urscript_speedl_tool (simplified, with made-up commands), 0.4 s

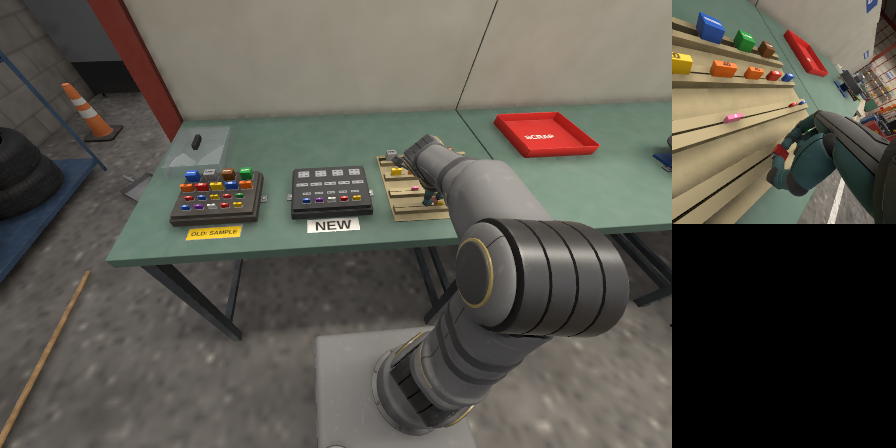R 254 476 449, 0 100 0, 88 0 47, 5, tips 14 26 91, 16 50 91, 5 37 55. Base. Camera 505, 0 78 62, 100 0 0

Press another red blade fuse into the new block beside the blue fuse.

speedl(in_tool([-0.028, -0.026, -0.001, 0.00, 0.00, -0.72]), a=5)
rq_move(255)
set_thumb([0.000, 0.000, 0.000])
set_index([0.000, 0.000, 0.000])
set_middle([0.000, 0.000, 0.000])
set_base([0.000, 0.000, 0.000])
